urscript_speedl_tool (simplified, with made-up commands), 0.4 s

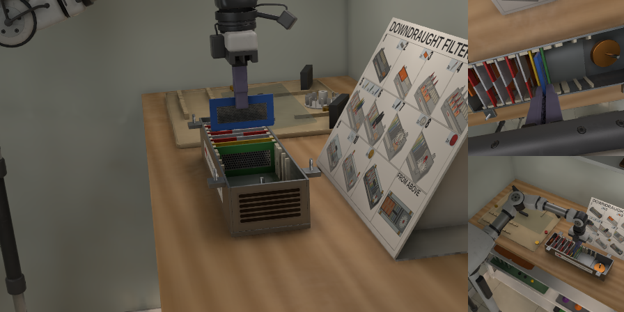R -5 277 1173, 0 100 1, 15 1 -99, 3. Base. Camera 1232, -2 30 95, 100 6 0

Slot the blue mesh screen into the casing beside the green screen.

speedl(in_tool([0.000, 0.051, 0.037, 0.00, 0.00, 0.00]), a=5)
rq_move(255)
set_base([0.000, 0.000, 0.000])
